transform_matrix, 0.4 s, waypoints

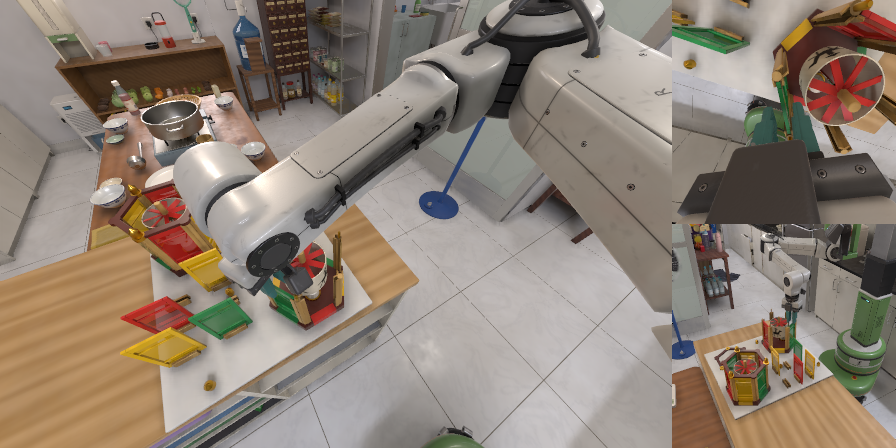R 708 172 1027, 0 0 -100, 52 -85 0, 22. Base. Camera 508 158 1405, 54 -31 -78, -49 -87 0
matrix: 0.853 0.522 -0.002 0.708 0.522 -0.853 -0.003 0.172 -0.003 0.001 -1.000 1.027; gripper: 0.022
base: 0.000 0.000 0.000

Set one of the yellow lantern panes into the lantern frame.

matrix: 0.763 0.646 0.001 0.714 0.646 -0.763 -0.001 0.216 0.000 0.002 -1.000 1.057
